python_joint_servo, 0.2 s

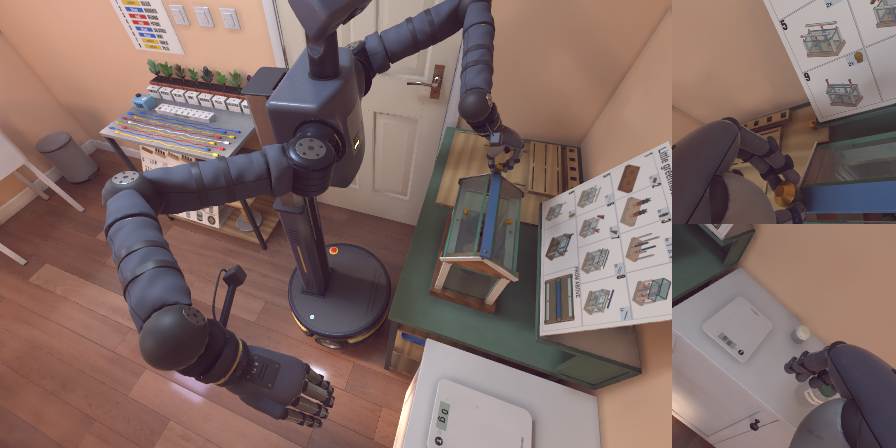R joints 76 144 -74 105 127 -65 -42, 160 -620 358, 0 0 -100, 100 0 0, 96, tips 15 -12 123, 21 106 124, 4 106 125, -13 107 122, -28 104 102. L joints 113 20 -112 114 68 -83 115, 511 50 282, 4 0 -100, -94 -33 -4, 15, tips 16 -32 124, 24 -61 125, 6 -62 125, -10 -40 62, -21 -39 56. Torso joints 776. Base. Camera 299 -697 913, -22 57 -79, 96 27 -8
right.servo_j([1.319, 2.519, -1.289, 1.830, 2.216, -1.142, -0.730])
right.gripper.move(0.096)
right.move_thumb(0.015, -0.012, 0.123)
right.move_index(0.021, 0.106, 0.124)
right.move_middle(0.004, 0.106, 0.125)
right.move_ring(-0.013, 0.107, 0.122)
right.move_little(-0.028, 0.104, 0.102)
left.servo_j([1.976, 0.352, -1.948, 1.984, 1.183, -1.454, 2.011])
left.gripper.move(0.015)
left.move_thumb(0.016, -0.032, 0.124)
left.move_index(0.024, -0.061, 0.125)
left.move_middle(0.006, -0.062, 0.125)
left.move_ring(-0.010, -0.040, 0.062)
left.move_little(-0.021, -0.039, 0.056)
torso.move(0.776)
base.move(0.000, 0.000, 0.000)

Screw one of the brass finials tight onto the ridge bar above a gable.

left.servo_j([1.968, 0.522, -1.954, 2.063, 1.079, -1.153, 1.582])
left.gripper.move(0.000)
left.move_thumb(0.016, -0.046, 0.119)
left.move_index(0.022, -0.054, 0.123)
left.move_middle(0.006, -0.054, 0.122)
left.move_ring(-0.010, -0.040, 0.060)
left.move_little(-0.020, -0.040, 0.054)
